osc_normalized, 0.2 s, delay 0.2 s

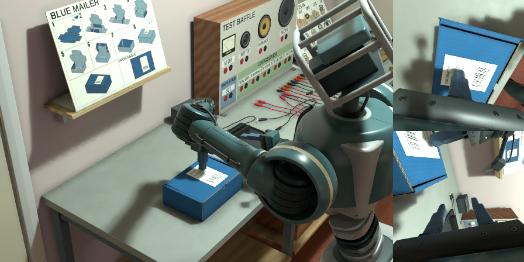R 428 -192 935, 97 2 -22, 22 0 97, 54. L 503 -52 897, 0 2 -100, -100 -1 0, 0. Base. Camera -377 1104 1858, 53 -68 -50, -79 -61 -1

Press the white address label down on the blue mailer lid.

[0.003, -0.006, 0.004, 0.000, 0.000, 0.000, -0.45, -0.046, -0.005, -0.050, 0.000, 0.000, 0.000, 0.49, 0.000, 0.000, 0.000]
